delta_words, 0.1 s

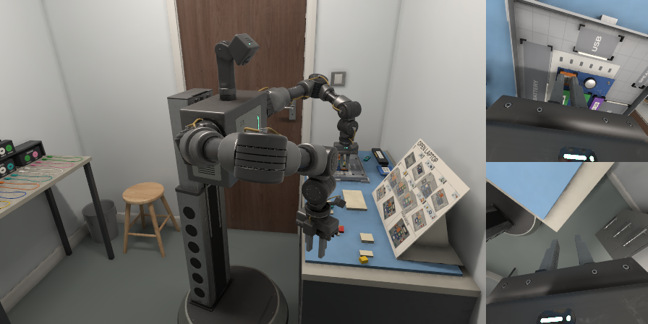R 187 604 719, 1 100 0, 68 -1 -73, 31. L 480 659 1405, 1 100 1, -98 1 18, 13. Base. Camera 1509, -2 40 92, 100 4 0

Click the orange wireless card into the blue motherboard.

R right 3 away 1 tipaway 0 L left 1 down 9 tipleft 1 B500500500
